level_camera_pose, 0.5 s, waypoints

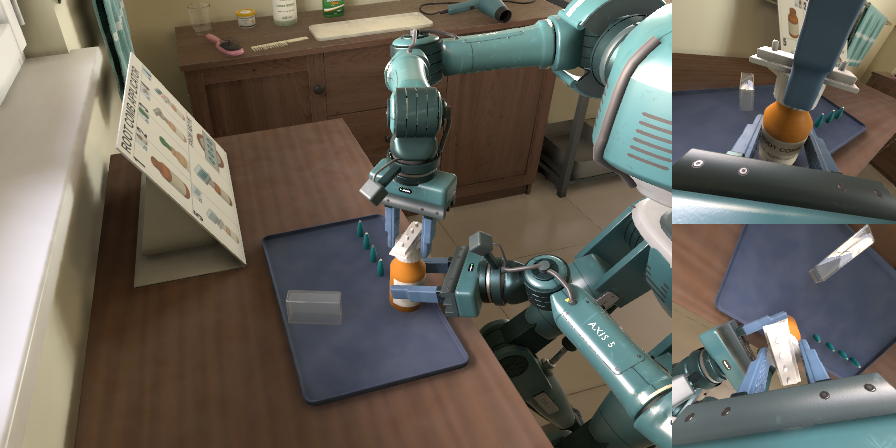R 87 515 642, 0 100 -1, -87 0 49, 41. L 83 585 642, -90 26 36, 38 0 93, 53. Base. Camera 637, -3 59 80, 100 4 0
R522629410500600499413500549041 L521646410410526536538500593053 B500500500

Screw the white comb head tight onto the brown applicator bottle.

R522630410500600499425500566031 L521647410410526536537500593047
